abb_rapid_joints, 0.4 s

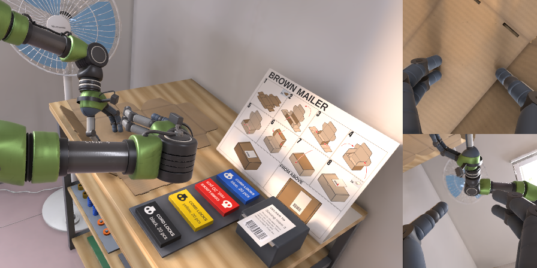R joints 19 6 75 -107 65 7, 550 -140 992, 4 99 -17, -95 9 30, 60, tips 0 -39 145, 12 39 147, -12 38 146. L joints -5 28 35 38 -87 15, 574 61 802, 25 -34 -91, -87 -50 -5, 75, tips 0 45 146, 12 -46 147, -12 -48 146. Torso joints 768. Base. Camera 146 -711 1433, 61 57 -56, 74 -65 15
T_ROB_R: MoveAbsJ [18.7,6.5,74.8,-106.7,64.6,6.5], vmax, fine, tool0;
T_ROB_R: g_MoveTo 60.4;
T_ROB_R: Set_thumb [0.0,-39.3,145.1];
T_ROB_R: Set_index [11.5,38.5,146.5];
T_ROB_R: Set_middle [-11.5,37.9,146.4];
T_ROB_L: MoveAbsJ [-5.5,28.2,35.0,38.1,-86.9,15.1], vmax, fine, tool0;
T_ROB_L: g_MoveTo 74.9;
T_ROB_L: Set_thumb [0.0,45.2,145.6];
T_ROB_L: Set_index [11.5,-46.0,146.6];
T_ROB_L: Set_middle [-11.5,-47.7,146.4];
Set_torso [767.9];
Set_base [0.0,0.0,0.0];

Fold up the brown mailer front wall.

T_ROB_R: MoveAbsJ [18.7,6.5,74.7,-106.6,64.6,6.5], vmax, fine, tool0;
T_ROB_R: Set_thumb [0.0,-39.5,145.2];
T_ROB_R: Set_index [11.5,37.8,146.3];
T_ROB_R: Set_middle [-11.5,38.3,146.5];
T_ROB_L: MoveAbsJ [-6.7,14.4,56.0,38.7,-91.6,20.8], vmax, fine, tool0;
T_ROB_L: g_MoveTo 76.8;
T_ROB_L: Set_thumb [0.0,48.8,145.6];
T_ROB_L: Set_index [11.5,-45.6,146.7];
T_ROB_L: Set_middle [-11.5,-44.6,146.4];
Set_base [-0.1,0.0,0.0];
